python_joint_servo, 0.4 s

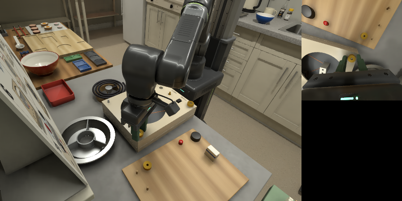R joints -30 48 60 0 72 -81, 625 249 934, 0 0 -100, 93 36 0, 31. Torso joints 415. Base. Camera 841 507 1345, -53 -55 -65, -76 65 8
arm.servo_j([-0.520, 0.838, 1.052, 0.004, 1.250, -1.419])
arm.gripper.move(0.031)
torso.move(0.415)
base.move(0.000, 0.000, 0.000)

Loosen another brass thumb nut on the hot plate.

arm.servo_j([-0.520, 0.839, 1.052, 0.002, 1.249, -0.487])
base.move(0.000, 0.000, -0.001)
